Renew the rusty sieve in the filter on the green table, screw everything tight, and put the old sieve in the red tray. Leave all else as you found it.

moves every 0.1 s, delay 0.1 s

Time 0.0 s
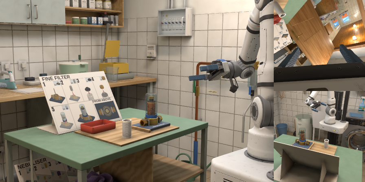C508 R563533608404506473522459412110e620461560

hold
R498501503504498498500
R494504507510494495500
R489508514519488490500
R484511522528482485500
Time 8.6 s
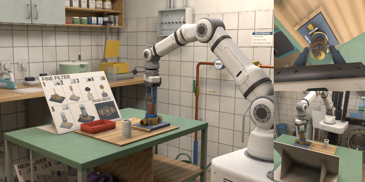C508 R521576673499600499460500592057e577489603

R499500499501441499500
R499500499501441499500
R499500499501445499500
R499500499501464499500
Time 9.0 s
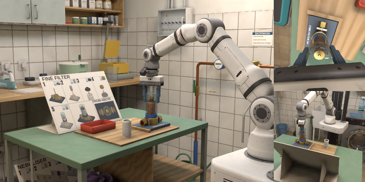C508 R521576673499600499406500534057e577489603

R500500499501484499500
hold
hold
R500500499501501499510
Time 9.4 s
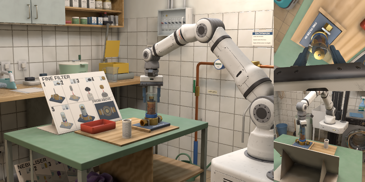C508 R521576673499600499400499501057e577489603

hold
hold
hold
R500499501500504500500
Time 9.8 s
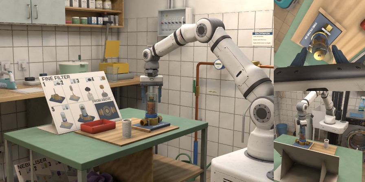C508 R521576672500600500400500502067e577489603

R500499501500523500500
R500500500501544500500
R500500500501556500500
R500500500501558500500
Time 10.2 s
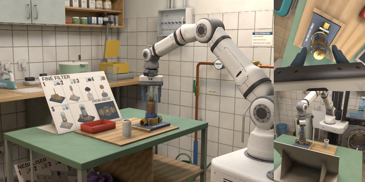C508 R521576673500600500405500531067e577489603

R501500500500559501500
R500500500500559501500
R500499500500559500500
R500499500500559500500
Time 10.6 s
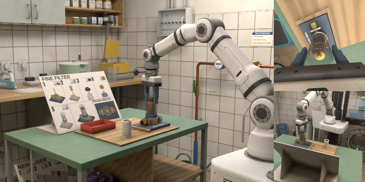C508 R521576673499600500457500590067e577489603

R500500500501559500500
R501500500501559500500
R500500500500559500500
R500500500500559500500
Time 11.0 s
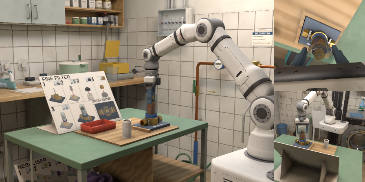C508 R521576673500600500537500593067e577489602

R500499500500559500500
R500499499501559500500
R500500500501559501500
R500500500501559501500
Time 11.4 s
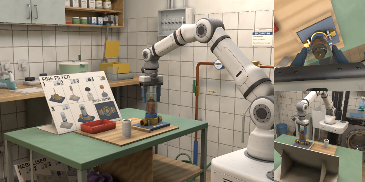C508 R521576673500600500593500537067e576489603

R501500500500559501500
R500499500500559500500
R500500500500559500500
R500500500501559500500
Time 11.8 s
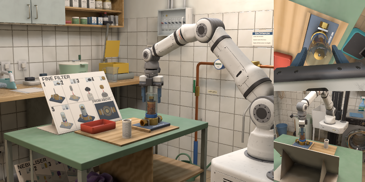C508 R521576673500600500590500457067e577489603

R501500500501559500500
R500499500501558501500
R500499500500558501500
R500500500500555500460
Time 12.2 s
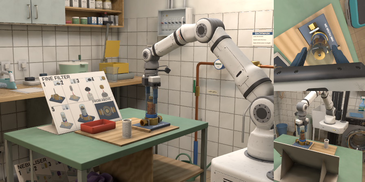C508 R521576673500600500531500405067e577489603

R500500500500537500460
R500500499500515500460
R500500499500503500460
R501499500500500500490
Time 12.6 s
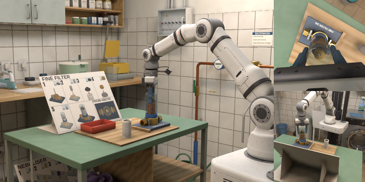C508 R521576673500600500479500402058e577489603

R501499500500499500490
R501499500500496500490
R501499500500477500500
R501499500500456500500
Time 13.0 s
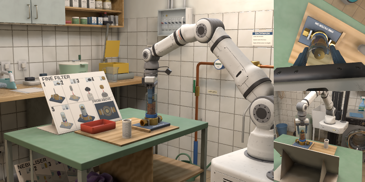C508 R521576673500600500480500402058e577489603

R501499500500443500500
R501499500500441500500
R501499500500440500500
R501499501499440500500
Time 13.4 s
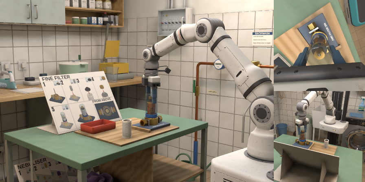C508 R521576673500600500546500411058e577489602

R501499501499441499500
R500499501499441499500
R500499501499441499500
R500499501499441499500
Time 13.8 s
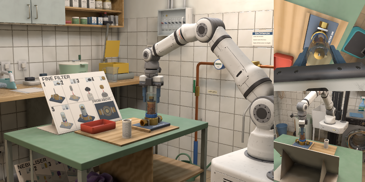C508 R521576672499600500596501473058e577489602

R500499501499441499500
R500499501500441499500
R500499501500440498500
R500499501500440498500
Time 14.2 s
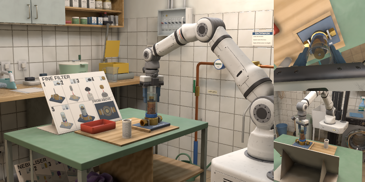C508 R521576672499600500586501552058e577489602

R499499501500441498500
R499499501500441498500
R499499501500441498500
R499499500500441499500
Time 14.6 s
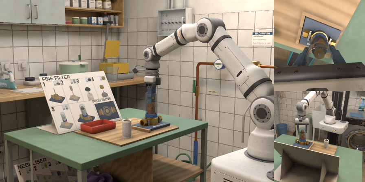C508 R521575673499600499521501598058e577489603

R499499500501441499500
R499499500501440499500
R499499500501441499500
R499499500501441499500
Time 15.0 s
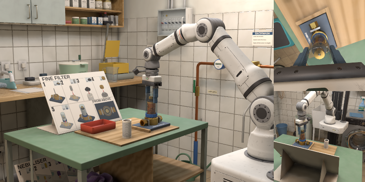C508 R521575673499600499443500582058e577489603

R499499500501441499500
R499499499501444499500
R500499499501464499500
R500499499501485499500
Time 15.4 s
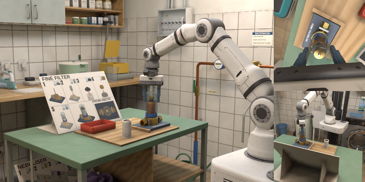C508 R521575673499600499401499515058e577489603

hold
hold
R500499499501500499510
hold
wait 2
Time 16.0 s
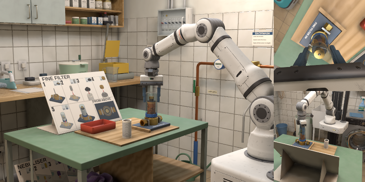C508 R521575673499600499400499502058e577489603

hold
hold
R500500500500504500500
R500500501500523500500
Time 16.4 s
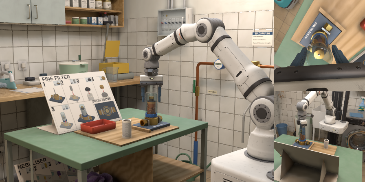C508 R521575672500600500400500502068e577489602

R501500500500544500500
R501500500501557500500
R501500500501559500500
R500500500501559500500
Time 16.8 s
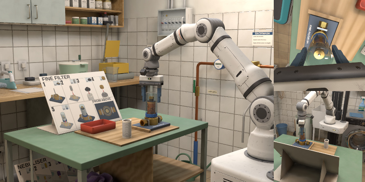C508 R521575673500600500413500549068e577489603

R500500500500559500500
R500500500500559500500
R500499500500559500500
R500500500501559500500
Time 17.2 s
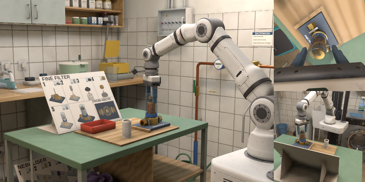C508 R521575673500600500477500597068e577489603

R500500499501559500500
R500500499501559501500
R500499500500559501500
R500499500500559501500
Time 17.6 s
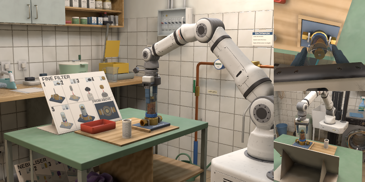C508 R521575673500600500555500583068e577489602

R500500500500558500500
R500500500500558500500
R500499500501559500500
R501500500501559500500
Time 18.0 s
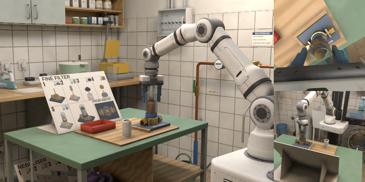C508 R521575673500600500598500518068e577489603

R500500499500559500500
R500500500500559501500
R500499501501559501500
R501499500501559500500
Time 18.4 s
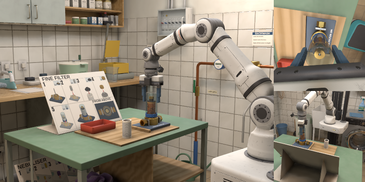C508 R521575673500600500580500440068e577489603

R500499500500559500500
R500500500500559500500
R500500500501555500460
R500500499501536500460
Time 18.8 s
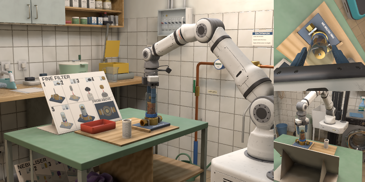C508 R521575673500600500511500401068e577489603

R500500499500515500460
R500500500500503500460
R500500500500500500490
R500500500500499500490
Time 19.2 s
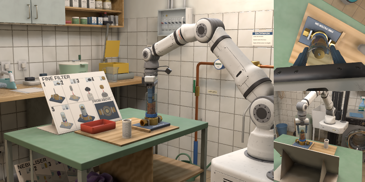C508 R521575673500600500478500402058e577489603

R500500500500496500490
R500500500500477500500
R500500500500456500500
R500499500500444500500
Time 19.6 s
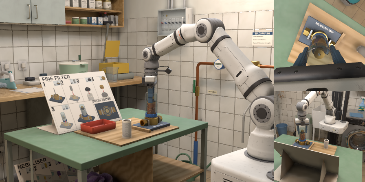C508 R521575673500600500489500401057e577489603

R500499500500442500500
R500499500499441500500
R500499500499441500500
R500499500499441499500
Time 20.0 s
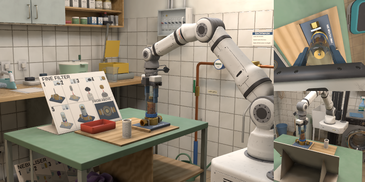C508 R521575673500600500563500423057e577489602

R500499500499441499500
R500499501499441499500
R500499501499441499500
R500499501499441499500
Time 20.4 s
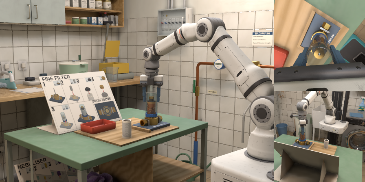C508 R521575672499600500600501493057e577489602

R500499501499441498500
R500499501500441498500
R500499501500441498500
R500499501500441498500
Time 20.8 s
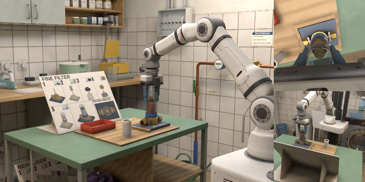C508 R521575672499600500573501568057e577489602

R500499500500441498500
R500499500500441498500
R500499500501441498500
R499499500501441499500
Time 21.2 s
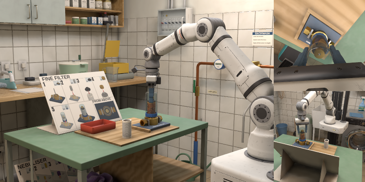C508 R521575673499600499500501600057e577489602

R499499500501441499500
R499499500501441499500
R500500500501441499500
R500500500501441499500
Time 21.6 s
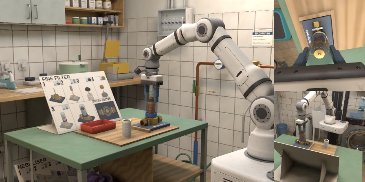C508 R521575673499600499427500569057e577489603

R500500500501445499500
R500500500501463499500
hold
hold
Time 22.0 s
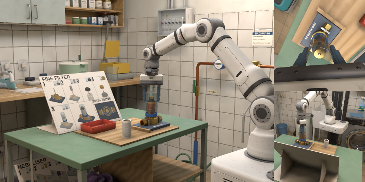C508 R521575673499600499400499505057e577489603

hold
R500500500501500499511
hold
hold
hold
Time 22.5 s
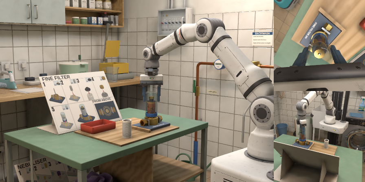C508 R521575673500600499400500502064e577489603

R500499500500512500500
R500499500500534500500
R501500500501552500500
R501500500501558500500
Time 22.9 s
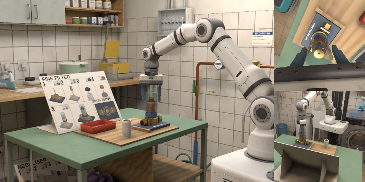C508 R521574673500600499402500521068e577489603

R500500499501559500500
R500499500500559501500
R500500500500559500500
R501499500500559500500
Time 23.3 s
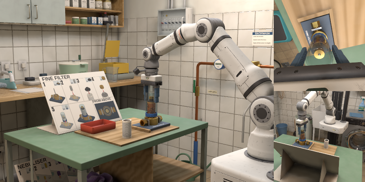C508 R521575673500600500448500586068e577489602

R500500500501559500500
R500500500501559500500
R500500500500559500500
R500500500500559500500
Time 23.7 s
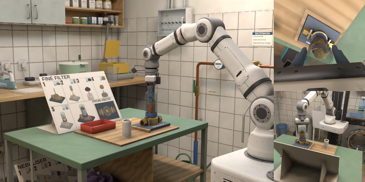C508 R521575673500600500527500596068e577489602

R500499500501559500500
R500499499501559500500
R500500499501559501500
R500500500500559501500
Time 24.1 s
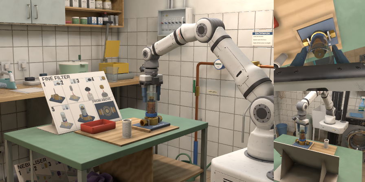C508 R521574673500600500589500546068e577489602

R500499501500558501500
R500499500500558500500
R500500500500559500500
R500500499501559500500
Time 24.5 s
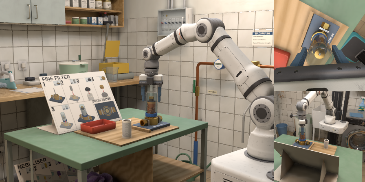C508 R521574673500600500594500467068e577489603

R501500500501559500500
R500500500501559500500
R500500500500559501500
R500500500500559501500
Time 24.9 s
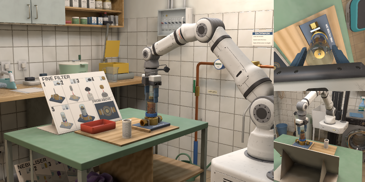C508 R521575673500600500540500408068e577489602

R501499500500547500460
R500499500501525500460
R500500499501507500460
R500500499
